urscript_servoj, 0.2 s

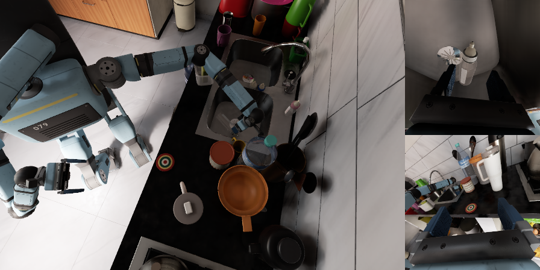R joints 40 14 -41 135 -141 59 28, 436 37 1129, 43 90 -7, 87 -43 -22, 94. L joints 71 83 -86 69 -78 91 -5, 453 773 847, -22 -21 -95, 19 -97 17, 64. Torso joints 221. Camera 768 356 1871, -33 19 -92, 47 88 1
servoj([0.7008, 0.2375, -0.7124, 2.3515, -2.4648, 1.0281, 0.4931]) # right
rq_move(0) # right
servoj([1.2380, 1.4431, -1.5042, 1.2112, -1.3593, 1.5808, -0.0876]) # left
rq_move(82) # left
set_torso([0.221])

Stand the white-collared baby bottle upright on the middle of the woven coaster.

servoj([0.7025, 0.2366, -0.7123, 2.3500, -2.4641, 1.0292, 0.4936]) # right
servoj([1.2857, 1.4342, -1.6034, 1.2023, -1.3324, 1.5348, -0.0895]) # left
rq_move(74) # left
